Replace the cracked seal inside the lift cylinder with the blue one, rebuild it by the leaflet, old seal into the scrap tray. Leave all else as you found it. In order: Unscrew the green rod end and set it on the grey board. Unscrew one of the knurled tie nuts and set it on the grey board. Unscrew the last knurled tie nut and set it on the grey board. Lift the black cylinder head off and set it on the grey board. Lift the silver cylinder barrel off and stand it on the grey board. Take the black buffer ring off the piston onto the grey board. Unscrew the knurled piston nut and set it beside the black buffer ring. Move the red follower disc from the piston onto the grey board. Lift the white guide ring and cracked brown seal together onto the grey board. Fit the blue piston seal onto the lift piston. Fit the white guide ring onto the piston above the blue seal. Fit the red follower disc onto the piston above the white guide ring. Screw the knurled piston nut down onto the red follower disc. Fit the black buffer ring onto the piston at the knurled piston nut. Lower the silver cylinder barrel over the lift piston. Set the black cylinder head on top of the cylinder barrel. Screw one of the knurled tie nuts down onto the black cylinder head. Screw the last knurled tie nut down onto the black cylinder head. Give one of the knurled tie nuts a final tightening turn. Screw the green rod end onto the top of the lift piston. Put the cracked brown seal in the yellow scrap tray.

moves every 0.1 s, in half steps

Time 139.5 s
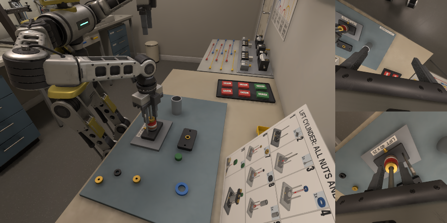C537 R482610384500600500569500572037e422539347 L479545457500600500506500600110e463507525

R500500500500612500500
R500500500500614500500
R500500500500614500500
R500500500500612500500e502494500
R500500500500612500500
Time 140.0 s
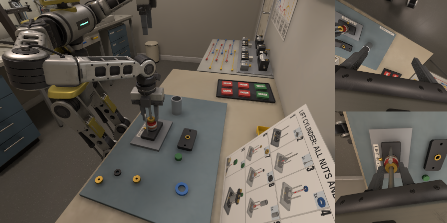C537 R482610384500600500597500477037e422539347 L479545457500600500506500600110e463507525

R500500500500612500500
R498502500500612500500
R500500500500614500500
R500500500500614500500
R500500500500612500500
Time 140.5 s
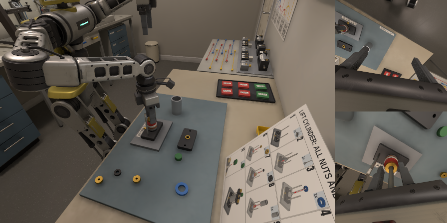C537 R482610384500600500538500408037e422540347 L479545457500600500506500600110e463507525

R500502500500612500500e502494500
R500500500500614500500
R502498500500614500500
R500500500500612502500
R500502500500612502500
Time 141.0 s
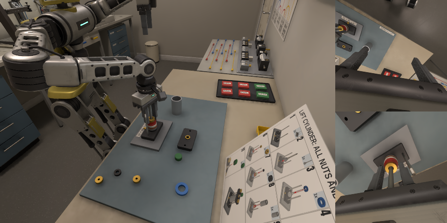C537 R482610384500600500440500420037e422540347 L479545457500600500506500600110e463507525

R500502500500612500500
R500500500500612500500
R500498500500614500500e500498500
R500500500500606500500
R500500500500570500500
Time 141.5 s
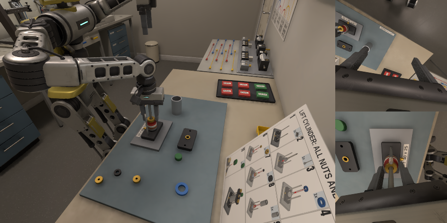C537 R482610384500600500401500516037e422540347 L479545457500600500506500600110e463507525

R500500500500530500463
hold
hold
hold
R500502500500492500500
R500502500500454500500
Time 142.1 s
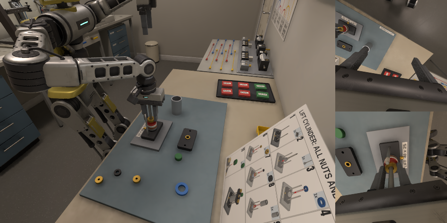C537 R482610384500600500402500521029e422540347 L479545457500600500506500600110e463507525

R500502500500412500500
R500502500500390500500
R500502500500386500500e502494500
R500500500500386500500
R500500500500386500500
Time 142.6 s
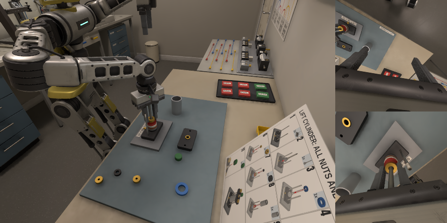C537 R482610384500600500419500442029e422540347 L479545457500600500506500600110e463507525

R500500500500386500500
R500500500500388500500
R500500500500388500500e502492500
R500500500500386500500
R500500500500386500500
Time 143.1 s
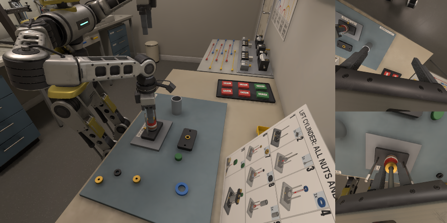C537 R482610384500600500520500402029e422539347 L479545457500600500506500600110e463507525

R500500500500386500500
R500502500500386500500
R500502500500386500500
R500502500500386500500
R500502500500386500500e502492500
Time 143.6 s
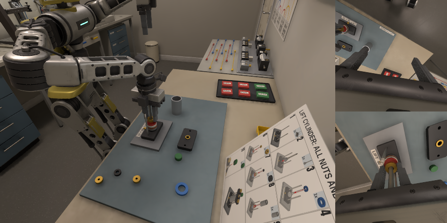C537 R482610384500600500595500469029e422540347 L479545457500600500506500600110e463507525

R500500500500388500500
R500500500500388500500
R500500500502386500500
R500500500502386500500
R500500500500386500500
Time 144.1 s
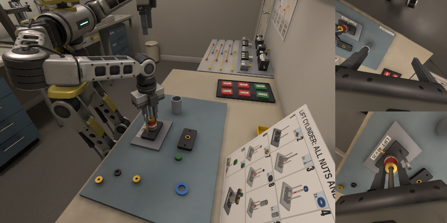C537 R482610384500600500575500566029e422539347 L479545457500600500506500600110e463507525

R500500500500386500500
R500502500500386500500e502494500
R500502500500394500500
R500502500500434500500
R500502500500476500500
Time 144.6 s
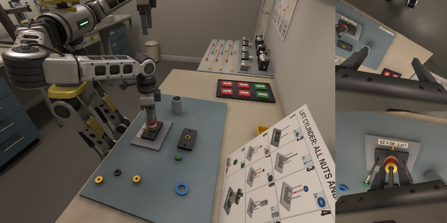C537 R482609384500600500494500600029e422538347 L479545457500600500506500600110e463507525

hold
hold
R500502500500500500510
R500502500500500500508
hold
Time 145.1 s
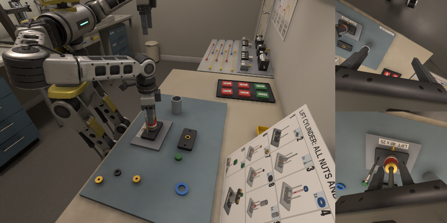C537 R482610384500600500492500600037e422538347 L479545457500600500506500600110e463507525

hold
R500498500500508500500
R500498500500546500500
R500500500500588500500
R500502500500608500500
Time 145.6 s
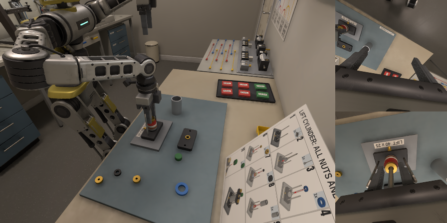C537 R482610384500600500534500594037e422539347 L479545457500600500506500600110e463507525

R500500498500612500500e502494500
R500500500500612500500
R500500500500612500500
R500500500500614500500
R500500500500614500500
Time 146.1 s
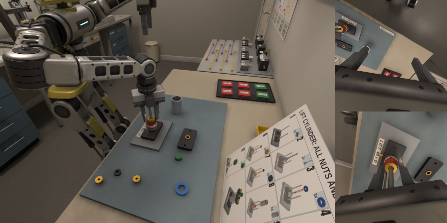C537 R482610384500600500598500518037e423539347 L479545457500600500506500600110e463507525

R500500500500612500500
R500500500500612500500
R500500500500614500500e502494500
R500502500500614500500
R500500500500612500500
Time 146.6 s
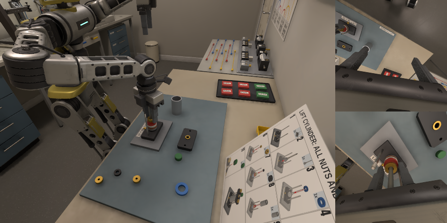C537 R482610384500600500565500424037e423539347 L479545457500600500506500600110e463507525

R500500500500612500500
R500500500498612500500
R500500500498612500500
R500500500500612500500
R500500500500614500500e500498500
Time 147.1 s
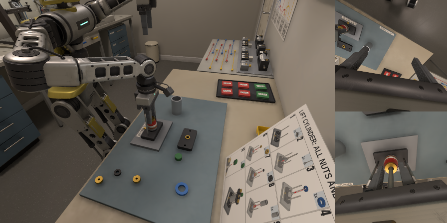C537 R482610384500600500468500405037e422540347 L479545457500600500506500600110e463507525

R500500500500614500500
R500500500500612500500
R500502500500612500500
R500502500500614500500
R500500500500614500500e502496500
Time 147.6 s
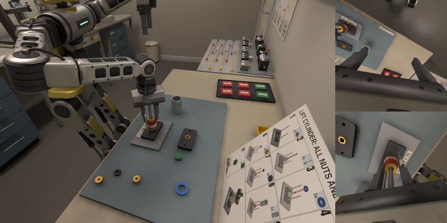C537 R482610384500600500402500481037e422541347 L479545457500600500506500600110e464507525

R500498500500606500500
R500500500500568500500
R500500500500530500463
hold
R500500500
